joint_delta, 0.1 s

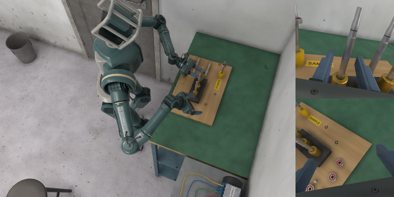R joints 24 68 -15 131 -114 70 21, 452 -258 199, 63 30 -72, 44 -90 0, 110. L joints 49 35 -83 110 -34 -41 -90, 517 -9 115, 83 -55 -10, -55 -84 0, 39. Torso joints 420. Base. Camera 291 -1004 1601, -6 49 -87, 100 2 -6

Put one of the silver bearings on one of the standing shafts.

L500500500500500500500501
